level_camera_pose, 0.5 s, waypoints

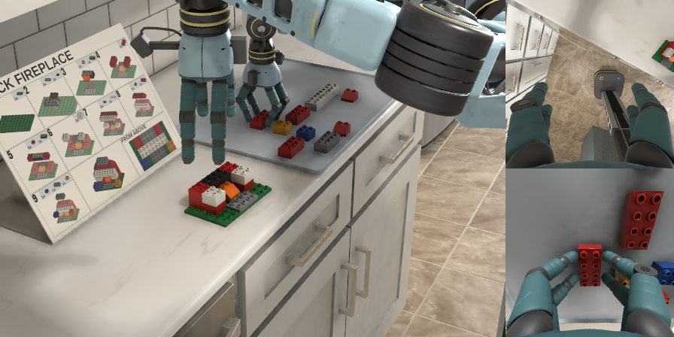R 12 786 1678, 0 100 0, 87 0 -50, 32, tips 19 -23 131, 19 25 131, -19 25 131, -19 -24 132. L -60 452 925, 0 100 0, 8 0 100, 112, tips 19 66 131, 19 -66 131, -19 -66 131, -19 66 131. Base. Camera 1726, -1 48 88, 100 1 0
R503697669500600500587500450032t500500500i500500500m500500500r500500500 L485613481500600500508500600112t500500500i500500500m500500500r500500500 B500500500

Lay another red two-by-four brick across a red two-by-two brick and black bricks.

R503697669500600500587500451012t500513496i500481494m500480494r500520494 B500501500
